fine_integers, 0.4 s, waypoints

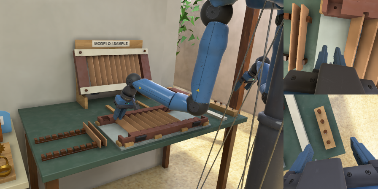R 419 -389 181, 52 0 -85, 0 -100 0, 94. L 432 462 86, 32 22 -92, 12 -97 -19, 19. Base. Camera -621 845 558, 86 -42 -30, -42 -90 5
41950,-38900,18123,-30227,-46,-8492,9400,43215,46174,8622,-28821,-1295,-4940,1896,0,0,0

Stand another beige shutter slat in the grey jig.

41947,-38886,18130,-30235,-43,-8489,9400,41499,59324,8511,-30617,-1944,-5363,1896,4,18,4
